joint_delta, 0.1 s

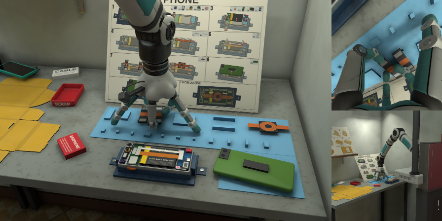R joints -1 48 91 5 40 -19, 650 29 10, 2 6 -100, 96 28 3, 33, tips 0 -23 132, 104 -33 137, 16 18 133, -17 20 133, -107 -35 134. Torso joints 689. Base. Camera 81 -281 485, 74 37 -57, 42 -91 -4

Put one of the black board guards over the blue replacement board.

R500496500500504500497t500499500i500500500m497499499r503500499l500500500 B500500500
